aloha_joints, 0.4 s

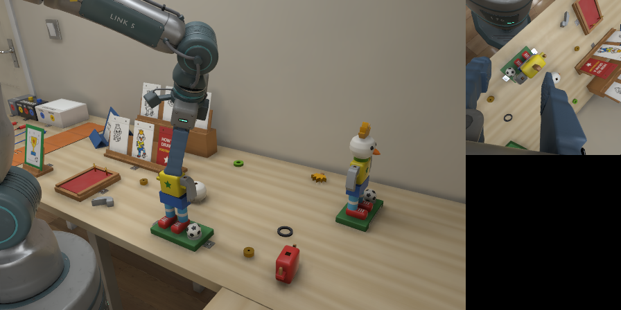R joints 4 1 117 21 74 6, 387 61 987, -16 36 -92, 34 89 29, 82. Torso joints 28. Camera 258 -709 1329, 29 86 -43, 94 -33 -3
[0.071, 0.020, 2.048, 0.370, 1.291, 0.113, 0.91, 0.028]

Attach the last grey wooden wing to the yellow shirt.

[-0.121, -0.149, 2.161, 0.280, 1.171, 0.069, 0.91, 0.028]
